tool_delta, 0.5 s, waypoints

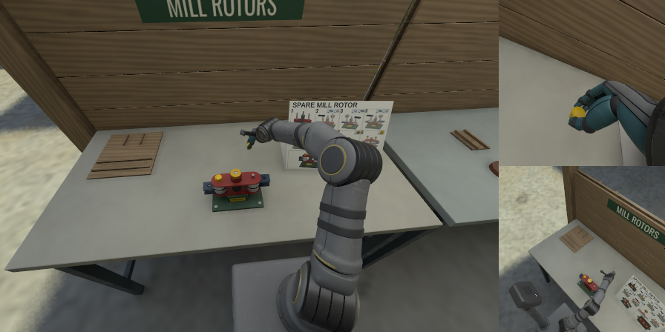R 2 564 617, -37 93 3, 12 2 99, 17, tips 13 23 104, 18 52 106, 3 54 105. Base. Head -6 49. Camera 669, 0 75 66, 100 0 0

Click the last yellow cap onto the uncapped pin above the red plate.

R497496495500501500485t501511497i499493498m500497499 B447456502 E499500
